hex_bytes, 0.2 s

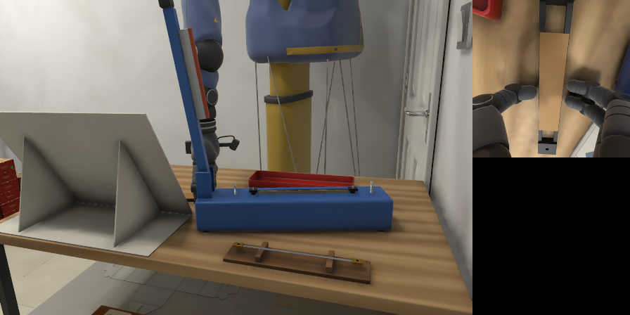R -86 353 891, 0 100 2, -7 2 -100, 47, tips 0 -35 158, 15 35 160, -15 35 160. Base. Camera 356, -1 27 96, 100 4 0

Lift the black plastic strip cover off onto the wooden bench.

7FC800755800800800C9880088380980075B806800756807800800800
